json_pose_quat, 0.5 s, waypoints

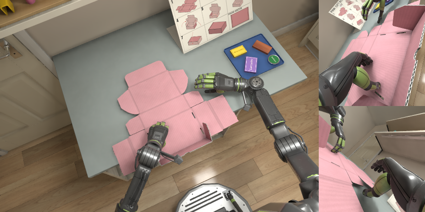R 604 -174 903, 47 68 -56, 18 55 82, 73, tips 15 3 124, 21 91 126, 4 91 125, -12 91 122, -28 93 108. L 477 84 869, 9 1 -100, -78 62 -6, 71, tips 15 -6 125, 21 -92 126, 4 -91 125, -12 -93 122, -28 -95 107. Base. Camera 215 116 1867, 38 -8 -92, -40 -91 -9
{"right": {"position": [0.604, -0.174, 0.903], "rotation": [0.176, 0.190, 0.862, 0.435], "gripper": 0.073, "thumb": [0.015, 0.003, 0.124], "index": [0.021, 0.091, 0.126], "middle": [0.004, 0.091, 0.125], "ring": [-0.012, 0.091, 0.122], "little": [-0.028, 0.093, 0.108]}, "left": {"position": [0.477, 0.084, 0.869], "rotation": [0.043, -0.434, 0.900, -0.015], "gripper": 0.071, "thumb": [0.015, -0.006, 0.125], "index": [0.021, -0.092, 0.126], "middle": [0.004, -0.091, 0.125], "ring": [-0.012, -0.093, 0.122], "little": [-0.028, -0.095, 0.107]}, "base": [0.000, 0.000, 0.000]}

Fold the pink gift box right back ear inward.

{"right": {"position": [0.603, -0.174, 0.904], "rotation": [0.176, 0.190, 0.863, 0.435], "thumb": [0.015, 0.002, 0.125], "middle": [0.004, 0.090, 0.125]}, "left": {"position": [0.471, 0.085, 0.866], "rotation": [0.192, -0.424, 0.881, -0.088], "gripper": 0.075, "thumb": [0.015, -0.003, 0.124], "middle": [0.004, -0.092, 0.125], "ring": [-0.012, -0.094, 0.122]}}
